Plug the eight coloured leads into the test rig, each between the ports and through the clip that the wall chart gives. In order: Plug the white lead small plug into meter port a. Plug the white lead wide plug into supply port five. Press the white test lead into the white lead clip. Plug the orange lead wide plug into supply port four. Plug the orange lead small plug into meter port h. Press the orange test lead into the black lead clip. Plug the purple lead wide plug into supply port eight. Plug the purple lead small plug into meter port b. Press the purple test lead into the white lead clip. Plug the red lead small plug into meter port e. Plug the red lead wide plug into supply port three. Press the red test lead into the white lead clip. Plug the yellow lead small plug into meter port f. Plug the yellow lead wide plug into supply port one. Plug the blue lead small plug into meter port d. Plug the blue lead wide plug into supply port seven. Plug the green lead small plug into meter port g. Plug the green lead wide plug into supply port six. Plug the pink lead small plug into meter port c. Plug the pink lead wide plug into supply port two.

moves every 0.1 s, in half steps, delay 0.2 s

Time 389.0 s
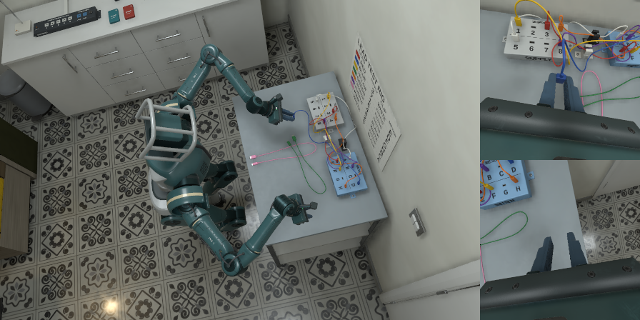C565 R510884352543590509520500402025e436867301 L501896473575566504505500400015e413838525

L593514525498488498500e547524458
L584518517499488496500
L565522511
L548526505500494498500
L530528502
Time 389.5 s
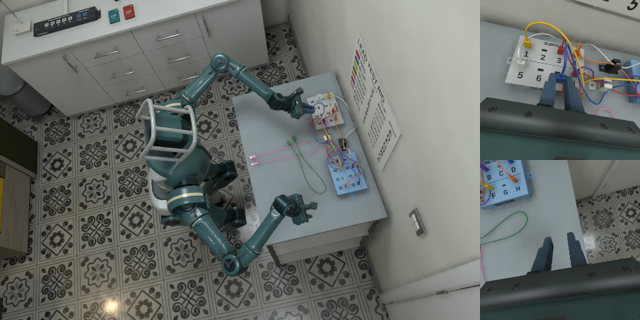C565 R510885352543590509520500402025e436867301 L524901483575565513517500401015e424844516

L516528499
L508522502
L504514501
hold
L500502498
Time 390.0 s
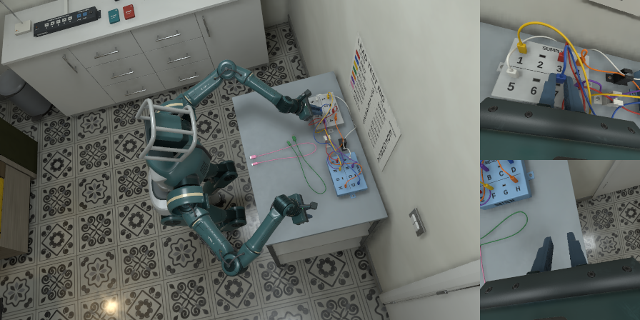C565 R510884352543590509520500402025e436867301 L532908484575564515520500402015e429850512

hold
hold
L500506500
L500512502
L500514502
L502512500
